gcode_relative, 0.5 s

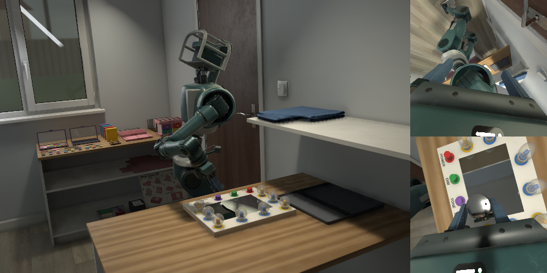R -22 -529 114, 48 11 -87, 24 -97 1, 51. L 101 362 417, 14 -57 -81, 84 -37 40, 110. Base. Camera -255 -1894 618, 14 97 -21, 99 -15 -6

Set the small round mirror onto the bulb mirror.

T1 G91 G1 X-116.6 Y27.8 Z-15.9 A0.3 B0.1 C2.8 S39.7
